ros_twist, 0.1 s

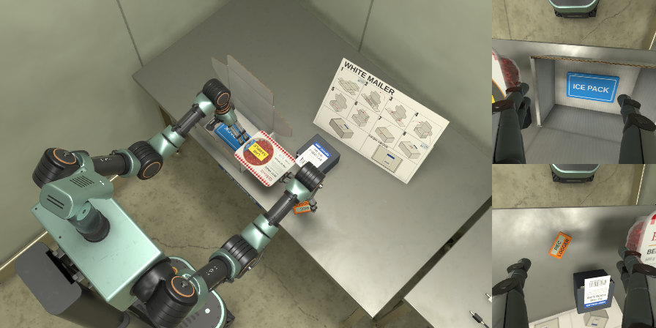R 612 -169 947, 3 17 -99, 1 99 17, 126, tips 0 -75 145, 12 74 147, -12 74 147. L 612 161 946, 4 -17 -99, -1 99 -17, 126, tips 0 76 145, 12 -74 146, -12 -75 146. Base. Camera 90 -551 2672, 25 31 -92, 72 -69 -4

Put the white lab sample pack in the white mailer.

right_twist: {linear: {x: 0.003, y: 0.003, z: -0.001}, angular: {x: 0.00, y: 0.00, z: 0.00}}
right_gripper: {position: 0.126}
right_thumb: {thumb_x: 0.000, thumb_y: 0.000, thumb_z: 0.000}
right_index: {index_x: 0.000, index_y: 0.000, index_z: 0.000}
right_middle: {middle_x: 0.000, middle_y: 0.000, middle_z: 0.000}
left_twist: {linear: {x: 0.003, y: 0.003, z: -0.002}, angular: {x: 0.00, y: 0.00, z: 0.00}}
left_gripper: {position: 0.126}
left_thumb: {thumb_x: 0.000, thumb_y: 0.000, thumb_z: 0.000}
left_index: {index_x: 0.000, index_y: 0.000, index_z: 0.000}
left_middle: {middle_x: 0.000, middle_y: 0.000, middle_z: 0.000}
cmd_vel: {linear: {x: 0.002, y: 0.036}, angular: {z: 0.00}}
